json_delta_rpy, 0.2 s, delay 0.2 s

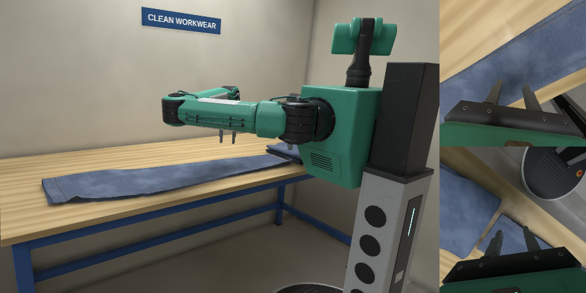R 424 -132 902, 4 1 -100, -72 70 -2, 45. L 560 135 924, -4 2 -100, -71 -71 2, 45. Base. Camera -522 945 1248, 79 -56 -25, -57 -82 5

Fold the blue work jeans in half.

{"right": {"position": {"x": 3.7, "y": -1.7, "z": -1.7}, "rotation": {"roll": 0.3, "pitch": -0.4, "yaw": -7.0}}, "left": {"position": {"x": 5.4, "y": -38.8, "z": -1.9}, "rotation": {"roll": 0.3, "pitch": 0.4, "yaw": 6.8}}}
